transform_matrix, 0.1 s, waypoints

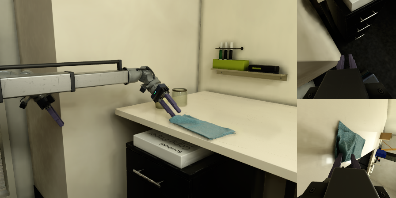R 905 -426 776, 7 -78 -62, 5 -62 78, 28. L 548 -66 719, 45 -22 -86, -43 -90 0, 13. Camera 149 -1140 1068, 63 74 -22, 76 -65 0
right matrix: 0.996 0.052 0.071 0.905 0.088 -0.621 -0.779 -0.426 0.003 0.782 -0.624 0.776; gripper: 0.028
left matrix: 0.780 -0.431 0.454 0.548 -0.374 -0.902 -0.215 -0.066 0.502 -0.002 -0.865 0.719; gripper: 0.013

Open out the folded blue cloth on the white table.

right matrix: 0.996 0.053 0.070 0.905 0.088 -0.627 -0.774 -0.435 0.003 0.777 -0.630 0.774
left matrix: 0.774 -0.433 0.462 0.548 -0.372 -0.901 -0.222 -0.067 0.513 0.000 -0.859 0.718
